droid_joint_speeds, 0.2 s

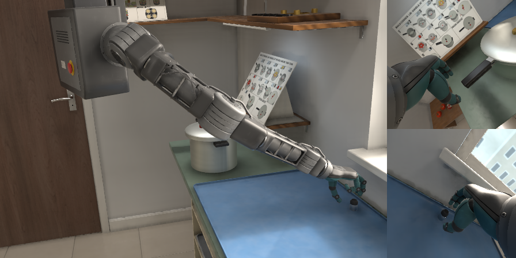R joints 32 52 -57 58 -5 -23 89, 617 -562 63, 29 -13 -95, 86 -41 31, 53, tips 15 13 124, 24 81 125, 6 81 125, -10 40 66. L joints 46 66 -59 99 72 -46 0, 565 324 245, 1 0 -100, -87 49 -1, 60, tips 15 -9 124, 21 -84 125, 4 -84 125, -12 -85 122. Torso joints 564. Base. Camera -391 -1280 687, 49 82 -31, 85 -53 -6

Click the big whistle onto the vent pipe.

[0.16, -0.28, -0.05, -0.48, 0.02, 0.17, -0.10, 0.56, 0.000, 0.016, 0.000, 0.000, -0.012, 0.000, 0.000, -0.013, 0.000, 0.000, 0.000, 0.000, 0.00, 0.00, 0.00, 0.00, 0.00, 0.00, -0.01, 0.37, 0.000, 0.000, 0.000, 0.000, 0.000, 0.000, 0.000, 0.000, 0.000, 0.000, 0.000, 0.000, 0.000, 0.000, 0.000, 0.00]
